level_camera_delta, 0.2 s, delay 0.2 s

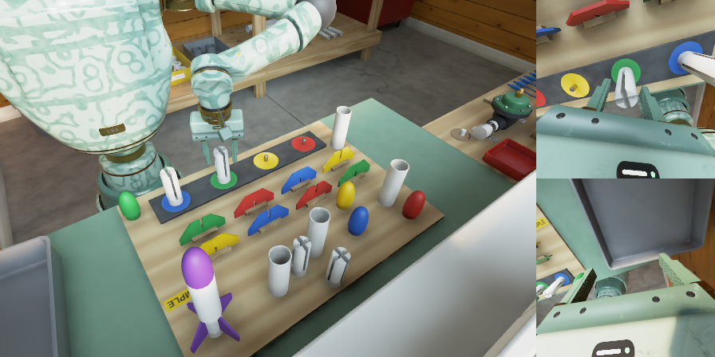R -475 371 253, 0 100 0, -90 0 -43, 110. L -107 522 581, 0 100 1, -99 0 -11, 51. Base. Camera 620, 1 71 70, 100 -1 0

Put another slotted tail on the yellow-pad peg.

R500500500 L505444492500501500500 B500500500
